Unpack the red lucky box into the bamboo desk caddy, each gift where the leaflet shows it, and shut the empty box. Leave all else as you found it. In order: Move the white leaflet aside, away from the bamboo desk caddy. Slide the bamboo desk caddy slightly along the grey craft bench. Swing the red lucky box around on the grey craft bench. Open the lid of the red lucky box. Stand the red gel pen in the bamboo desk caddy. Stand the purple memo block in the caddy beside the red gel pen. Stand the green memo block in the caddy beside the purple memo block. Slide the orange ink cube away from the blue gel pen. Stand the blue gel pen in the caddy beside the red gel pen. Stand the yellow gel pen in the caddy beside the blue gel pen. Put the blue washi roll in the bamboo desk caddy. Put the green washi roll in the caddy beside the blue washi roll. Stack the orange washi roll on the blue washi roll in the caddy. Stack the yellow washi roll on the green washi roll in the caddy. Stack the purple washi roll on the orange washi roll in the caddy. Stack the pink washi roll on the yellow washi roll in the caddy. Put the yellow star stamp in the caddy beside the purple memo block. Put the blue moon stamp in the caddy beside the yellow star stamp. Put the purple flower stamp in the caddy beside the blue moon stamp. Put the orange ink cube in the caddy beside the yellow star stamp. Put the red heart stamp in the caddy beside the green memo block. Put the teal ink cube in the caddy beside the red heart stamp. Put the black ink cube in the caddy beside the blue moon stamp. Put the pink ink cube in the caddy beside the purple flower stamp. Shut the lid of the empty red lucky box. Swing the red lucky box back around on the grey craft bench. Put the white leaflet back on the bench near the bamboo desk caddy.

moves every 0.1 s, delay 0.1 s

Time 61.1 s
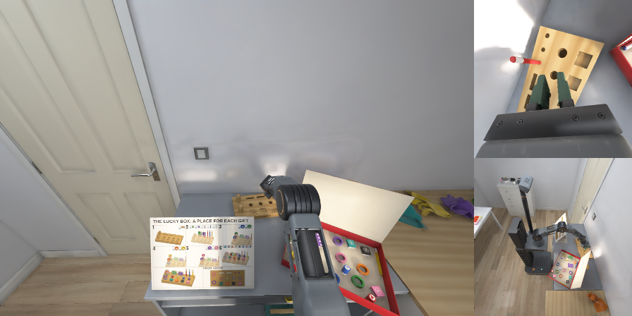C532 R552670419531584546558521422018e537582327

R510495474498518523540
R511496474498518523535
R513496475499518523500
R515496476500519522500
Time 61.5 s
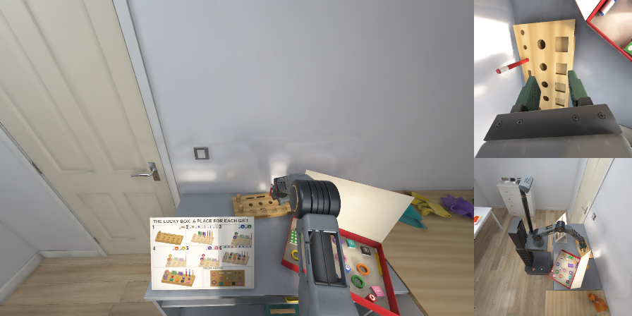C532 R557668408511592538526534410054e544574321

R517497476501520522500
R519499476501520521500
R521500475501521520500
R522501476502521520500
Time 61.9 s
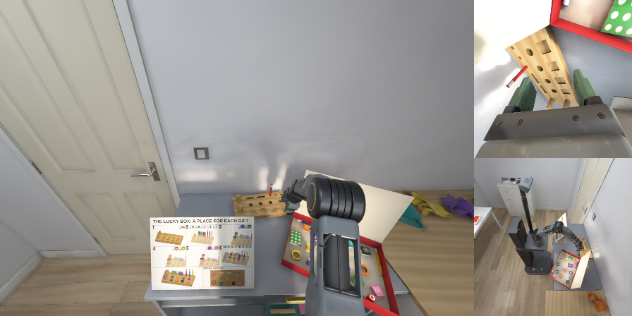C532 R564667397493592538487537408066e552568315

R521502476502521519500
R521504477503522518500
R520505478503522518500
R520505480504523518500
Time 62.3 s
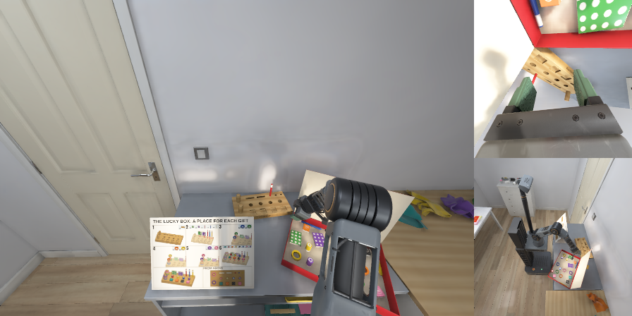C532 R573668387481587546449532420066e559565309

R519504481504523517500
R519505482505523516500
R519505484506524515500
R521506485506525514500
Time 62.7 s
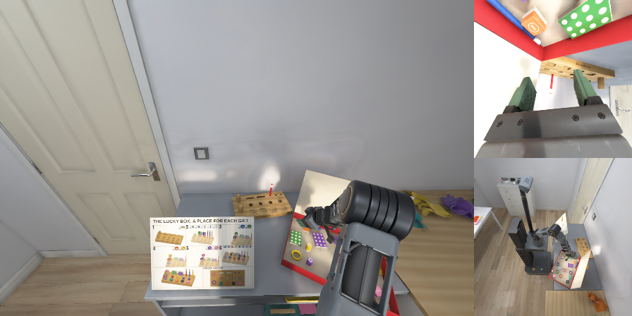C532 R583671378479576561416518449066e567564305

R522507484506525512500
R524509483506525511500
R527511482506526509500
R527514482506525507500
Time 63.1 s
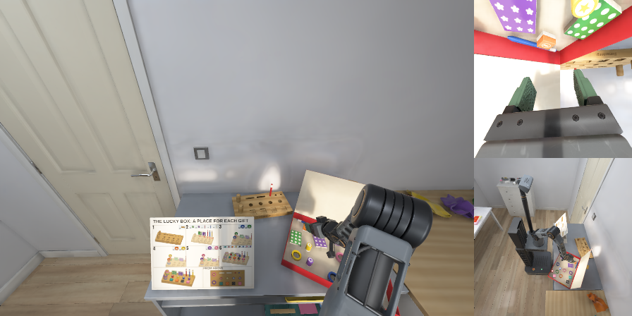C532 R593674371493568573401505486066e573566302

R525517482505523505500
R518518486503517503500
R511517491501510502500
R505511496
